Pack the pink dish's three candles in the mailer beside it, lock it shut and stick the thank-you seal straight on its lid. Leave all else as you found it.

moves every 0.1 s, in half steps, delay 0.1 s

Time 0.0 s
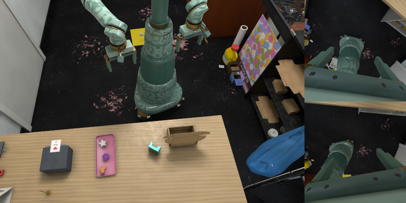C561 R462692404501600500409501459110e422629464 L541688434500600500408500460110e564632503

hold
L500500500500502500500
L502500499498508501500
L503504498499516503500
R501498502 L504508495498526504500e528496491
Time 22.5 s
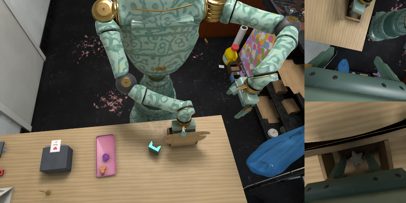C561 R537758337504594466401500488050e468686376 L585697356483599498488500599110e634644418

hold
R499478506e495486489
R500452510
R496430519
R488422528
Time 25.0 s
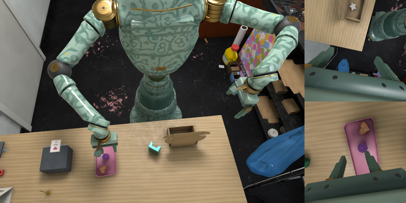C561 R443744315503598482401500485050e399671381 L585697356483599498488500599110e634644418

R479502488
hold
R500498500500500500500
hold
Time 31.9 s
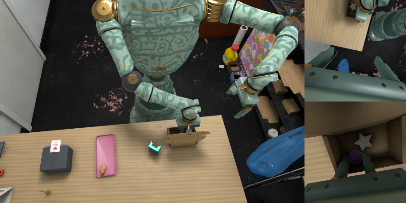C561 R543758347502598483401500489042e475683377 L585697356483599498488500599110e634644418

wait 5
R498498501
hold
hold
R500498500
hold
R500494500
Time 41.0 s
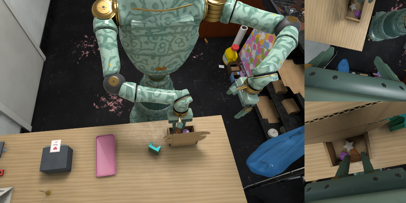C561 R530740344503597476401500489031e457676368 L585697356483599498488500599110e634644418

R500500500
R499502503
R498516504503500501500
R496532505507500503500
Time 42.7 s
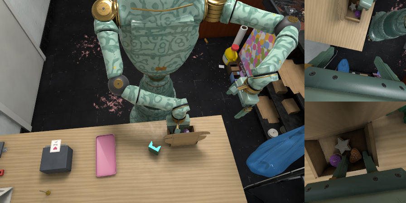C561 R530757346502598481401500489040e460685373 L585697356483599498488500599110e634644418

R499476503 L495502496500500500496
R499452503 L489506491500500500488
R498428501500496500500 L480508485
R497414502500492500500 L474510479500500500488
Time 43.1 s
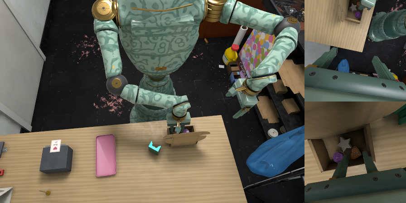C561 R529748347502598481401500488040e458680370 L583698354483599498488500599098e633644415

R492414503500476500500 L467514474
R489420498501456502500 L465516471498500501488
R485428493501444502500 L462518470
R484436491501440502500 L462518470500500500489
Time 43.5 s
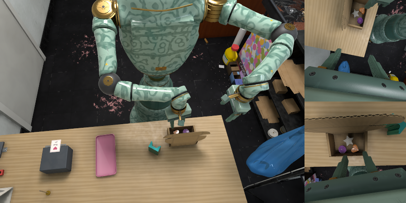C561 R527730346507598482408500460040e451672366 L575702348482598498489500599074e628646407

R483440493501438502500 L463516467
R483440493501438502500 L463516467500498500488
R484446487500438500500 L462518470
R484456480500438500496 L462518470497500499488
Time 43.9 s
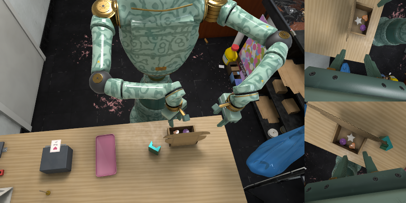C561 R523716343515598489442500418040e444667364 L566706340483599499488499599039e620648399

R485468471501438502500 L464516469
R485478464501438502496 L465516471500500500493
R487488456501438502500 L470514474
R486496451500440500496 L474512479498500501496
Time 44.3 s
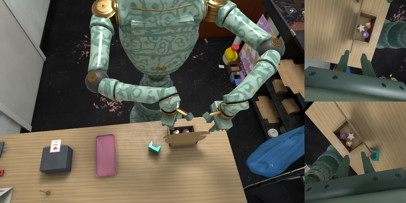C561 R520712336517598497481500402032e443666364 L559710334483599499488499599032e613650392

R489500459500448500500 L480508485
R491500470498460501500 L488504489
R496500483498478501500 L495502496
L498500501
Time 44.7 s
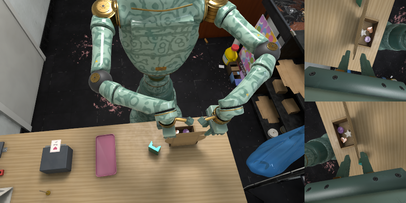C561 R518712329517598503511501401028e446666364 L556711331483598498488500599028e610652390

hold
hold
hold
hold
R498520501 L501520502
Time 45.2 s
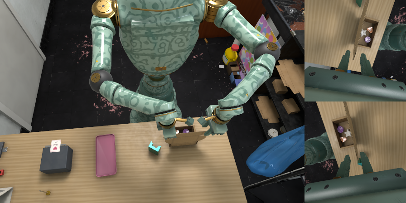C561 R518712329517598502511500401028e446666364 L556711331483598498488500599028e610652390

R498544501 L505544504
R498564501 L506564505
R497572502500504500500 L506572505500496500500
R496558505502518499500 L503560508503484501500
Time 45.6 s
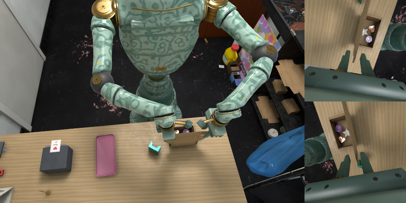C561 R518723329517598502510501401028e447673366 L557722332483598498488500599028e610659391

R498538508504532499497 L501538509506468501497e500506500
R500520510507542500500 L497520509507456500500e500498500
R501510509508550502500 L497508509508450502500e503496501
R502504511508552502500 L495504511508448502500
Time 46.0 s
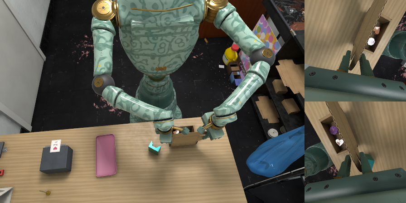C561 R518731331517598502478505402025e446676367 L557730334483598498457495590025e610660391

R504502509510552500497 L494502509510448500497
R504498509510552500500 L493498507511448502500
R504498509510552500497 L493498507509448503497
R506498508510554500500 L493498507508448502500
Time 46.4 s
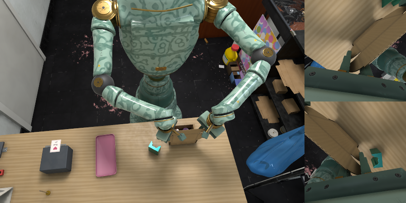C561 R519732333518598502442512420019e445676367 L556731335483598498425488565019e610658391

R506496508508554502497 L493498507510448500497
R507496507508552502500 L491496504511448502500
R509498506510552500497 L488496504509448503497
R509498506510552500500 L488498504508448502500
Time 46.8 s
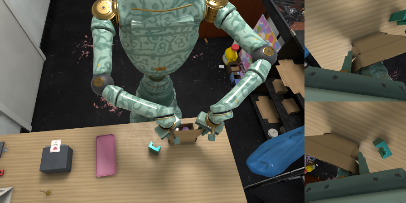C561 R520731334517599501417515446014e446674366 L554730336483599498407485534014e610656390

R509496506510552500497 L489496502508446502497
R511496505510554500500 L489496502511446502500
R509496503510552500500 L488498501511450502500e490484492
R508498502507544500500 L490498500508456502500
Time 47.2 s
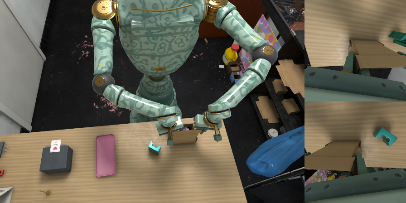C561 R522731334517599502403517485011e448673366 L552730337483599498402483493011e608653389

R508498502506536501497 L492496498506464501497
R504498502504522499500 L496498501504478502500
R503498505499506498500 L495498503498494501500
R502504513488500496500 L496504512487500499500
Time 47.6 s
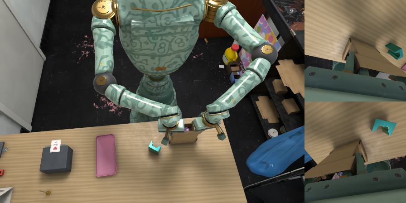C561 R522731334516599502402516508008e448672366 L552730337484599498406484471008e607652388

R499508523477500494500 L494508523477500499500
R497510531469500494500 L494510531469500497500
R497512534469498494500 L494512533469502497500
R497518534475498495500 L493518536474502498500
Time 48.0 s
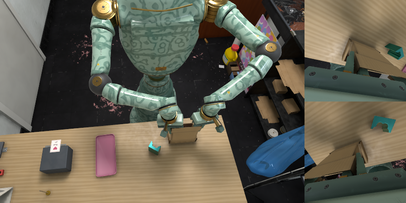C561 R522732339518597483402519504008e441675367 L551732342486597480405481474008e614652393

R495524535481500496500 L493522536480500499500
R495530535489500498500 L493526536488500501500
R495534535 L492530535496502501500
R496538532504498499500 L494536533504502502497
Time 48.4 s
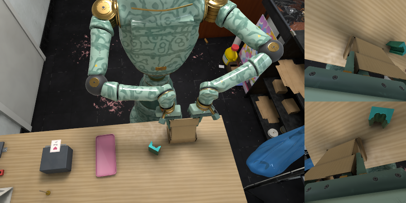C561 R521738348520594471402521502007e438679369 L550737351487594468405479477007e617656396

R496540532512498499497 L494540531511500502500
R495542528516500501500 L498540528516500501500
R494544523516500501500 L500542524517502503500
R496540515512498499500 L501538516511502505500e494512499
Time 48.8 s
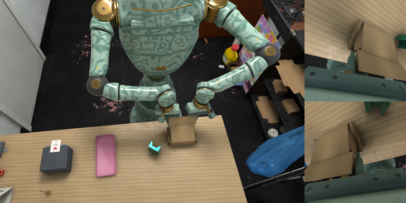C561 R521746354518596479402519504004e439684371 L549745356487596475405481475004e615661395

R497532509508498497500 L500530510506502505500e497510499
R496520505 L501518504502502503508e498510501
R497510502501494497518 L502510503501504502517e503508505
R496504501497480499500 L506504501497520499500
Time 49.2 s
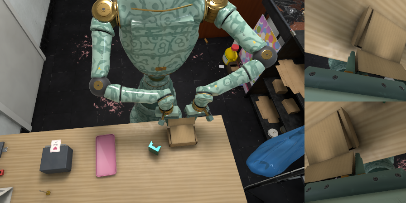C561 R520752356518597483402519503010e439686372 L549751358486597480405482475021e614662395

R494504502495462503520 L507502503494538495509
R488502501490446507500 L509502503493552490500
R485500503488438511500 L512502506491562487500
R482498510489436512500 L515498514491564484500
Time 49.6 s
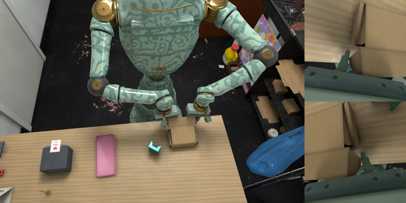C561 R518753356519597484405514471030e437685372 L551752358485597480401487507030e615661396

R479494515489436515500 L518494522493564483500
R473486521491436518500 L522488528496564481500e508470502
R466480521492436520505 L527480528498564480505e507464500
R465480509493436517500 L530478518496564481500e511466505
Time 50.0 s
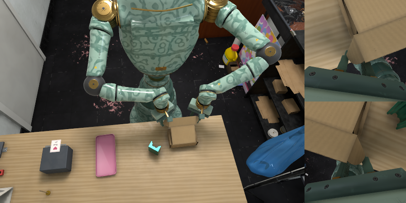C561 R512750360514598485434498424035e433680370 L556749364490598483419502559035e617655397

R466482497493434515505 L533482506494566485505e519480516
R467482487492434513500 L535482495494566487500e522484521
R473482482494434512509 L531482488496566488509e516488516
R490482471495434513500 L519482475500566486500e498486497
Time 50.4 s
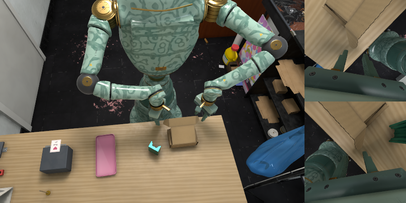C561 R505746358512598486480488403049e428675369 L563745364492598484459511590049e622651400

R506482459497436517510 L505482458500566483510
R516482450498436518500 L495482447502566482500
R521482449500436517506 L491482445503562483506
R519482458500444517500 L491484452501554484500
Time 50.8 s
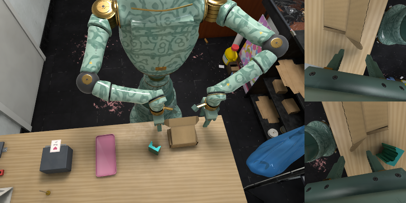C561 R507743349506599489525488404065e435670365 L563742354497599488503512599065e615648394

R516486467499458513500 L494488463501544487500
R509492482499476506500 L498492480502524492500
L498496494
hold
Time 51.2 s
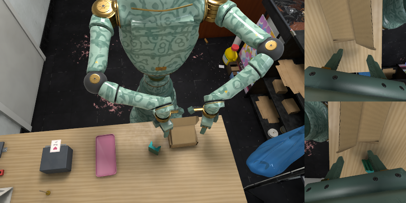C561 R510741343502599490550491414065e440668365 L562740347502599490529509595065e611647390

L499500503498500501500
L501500502
hold
hold
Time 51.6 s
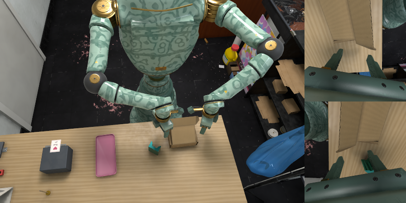C561 R510741343502599490550490414065e440668365 L562740347501599489529510595065e611647391

hold
R515498494501484502500 L485500493502514499500
R529500490502470503500 L473502485503528498500
R528508495502470503500 L474510491503528498500
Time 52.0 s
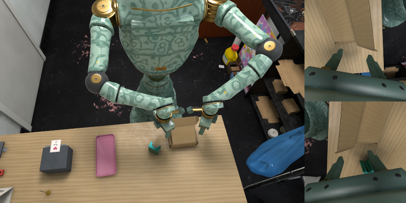C561 R513741341501600491560492420065e444669365 L559740346501600491539508592065e608648389

R521516505501478502500 L480520502502520499500
R511524512498488501500 L488526511
R504528512498498501500 L495528513
R500530510500502500500 L498530511
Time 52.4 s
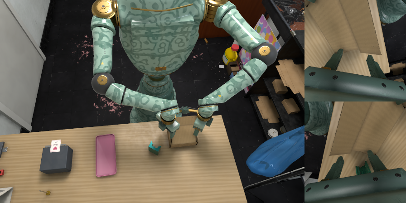C561 R516746343501600491567493426065e447672366 L556746347501600491547507588065e606652387

R499528506 L499528506500498500500
R499518503500502500500 L499516503
hold
hold
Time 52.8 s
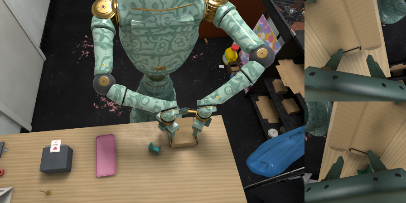C561 R516749343501600491567492426065e448674366 L556748348501600491547508588065e606654387

R501506504503510501500 L497504502502490499500
R503506505503520501500 L493504505503480501500
R505506507503524501500 L493504505503476501500
R505506507504526499500 L493504505504474502500
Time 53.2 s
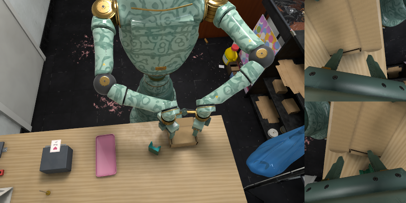C561 R517749344501600491555492417065e448674367 L555748348502600491533508594065e605654387

R505504507504526499500 L493504505504474502500
R505504507503526501500 L493504505503474501500
R505504507503524501500 L493504505503476501500e487496492
R503504505504522499500 L495504503504478502500
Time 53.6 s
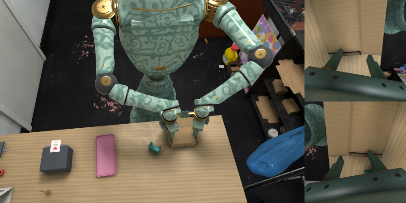C561 R518749345500600492540493409065e450674367 L554748349502600492517508598065e603653386

R502504503503514501500 L497506502
L497506502503494501500
hold
hold
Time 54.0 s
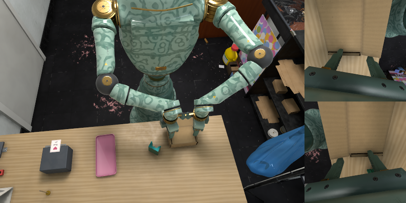C561 R518749345500600492535493407065e450674367 L554748349502600492511507599065e603653386

R501506504493500497500 L498506504494498499500
R501508504485502496500 L498506504486498497500
R501510504483502497500 L498508504482498498500
R501510504482500498500 L498508504482498498500
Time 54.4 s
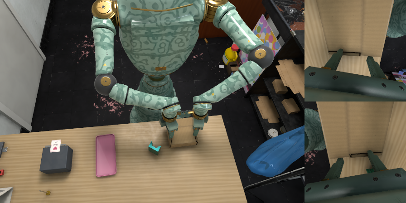C561 R518750345502598480535481408065e448675367 L554749349504598480511519597065e604653386

R501508504482500498500 L496508505482498498500
R501508504484502499500 L498508504484498499500
R501506504492502498500 L497506502491500501500
L497504502498500501500
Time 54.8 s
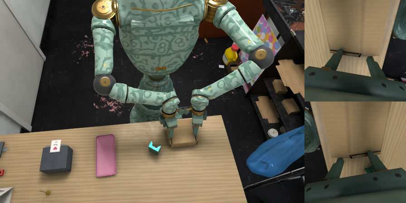C561 R518751346502595470534471411065e447676367 L554750349505595470512529595065e605655387

R502504503
hold
hold
R502504503499500498500 L497502502498500501500
R501504502496500501500 L497504502494500499500
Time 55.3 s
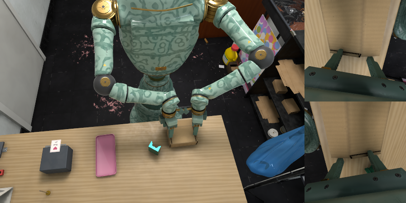C561 R518751346502595469534470411065e447676367 L554750349505595470511529595065e605655387

R501506502496500501500 L497504502494500499500
R501506502494500499500 L497504502496498501500
hold
L498504501498500501500
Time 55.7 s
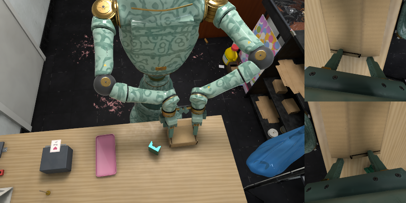C561 R518751346503593464534466413065e447676367 L554750349506594466511534593065e605656387

hold
hold
R502506499494502499500 L497504499494500499500
R503508498487502499500 L498506497489500498500
